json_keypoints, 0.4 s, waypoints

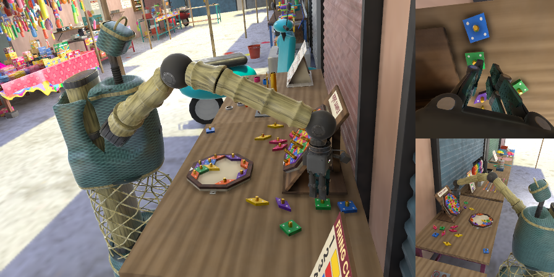R 841 -648 76, -2 1 -100, -53 -85 0, 18. Base. Camera 621 -1534 707, -11 91 -41, 99 5 -15
{"arm": {"points": [843.5, -649.8, 195.7, 851.5, -632.4, 75.7, 831.1, -664.6, 75.7]}, "base": [0.0, 0.0, 0.000]}

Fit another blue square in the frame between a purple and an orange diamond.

{"arm": {"points": [924.9, -653.0, 186.4, 937.5, -638.0, 66.5, 911.2, -665.5, 66.3]}, "base": [0.1, 0.0, 0.000]}
